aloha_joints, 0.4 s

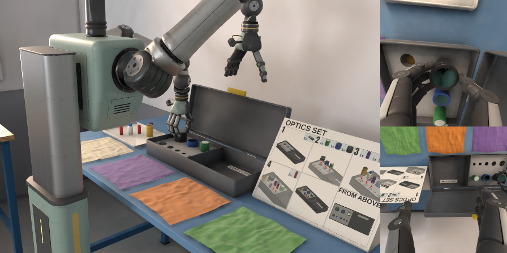R joints -32 146 52 100 -84 44 52, 502 -248 409, 0 0 -100, 0 100 0, 126, tips 0 -75 145, 23 74 147, 0 74 147, -23 74 147. L joints 101 25 -115 95 -69 8 -24, 541 134 92, -1 0 -100, 100 -5 -1, 52, tips 0 36 145, 23 -26 146, 0 -34 146, -23 -23 146. Torso joints 787. Base. Camera -597 -1107 647, 66 69 -30, 72 -69 2
[1.764, 0.441, -2.016, 1.664, -1.196, 0.142, -0.411, 0.41, 0.000, 0.036, 0.145, 0.023, -0.026, 0.146, 0.000, -0.034, 0.146, -0.023, -0.023, 0.146, -0.560, 2.554, 0.907, 1.737, -1.462, 0.776, 0.910, 1.00, 0.000, -0.075, 0.145, 0.023, 0.074, 0.147, 0.000, 0.074, 0.147, -0.023, 0.074, 0.147, 0.787, 0.000, 0.000, 0.000]

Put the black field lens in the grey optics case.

[1.747, 0.438, -2.021, 1.657, -1.185, 0.128, -0.414, 0.29, 0.000, 0.019, 0.141, 0.023, -0.017, 0.144, 0.000, -0.024, 0.145, -0.023, -0.015, 0.144, -0.560, 2.553, 0.907, 1.738, -1.462, 0.776, 0.910, 1.00, 0.000, -0.075, 0.145, 0.023, 0.074, 0.147, 0.000, 0.074, 0.147, -0.023, 0.074, 0.147, 0.787, 0.000, 0.000, 0.000]
